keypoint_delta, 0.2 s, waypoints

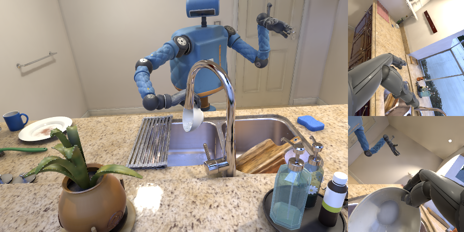R 68 438 987, 70 69 17, 66 -72 21, 0, tips 17 39 123, 24 54 125, 6 52 124, -13 50 121. L 565 165 1343, -41 2 -91, -85 -38 37, 96, tips 17 13 122, 29 -106 123, 6 -107 125, -18 -107 121. Camera 792, -4 44 90, 100 8 0

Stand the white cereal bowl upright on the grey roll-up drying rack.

R504481498470522499474527501t506535481i498477488m500490495r501496498 L499499500501501499502501500
